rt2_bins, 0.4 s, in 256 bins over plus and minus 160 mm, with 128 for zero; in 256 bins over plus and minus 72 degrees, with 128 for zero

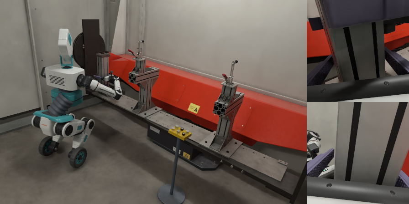R 543 -18 225, 15 99 1, 99 -15 0, 128. L 565 -88 134, 72 -69 -2, -69 -72 -1, 128. Base. Camera -1538 -1502 1043, 85 33 -41, 39 -92 7

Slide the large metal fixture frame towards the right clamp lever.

0 123 129 128 128 128 129 0 124 129 128 128 128 129 0 128 128 128
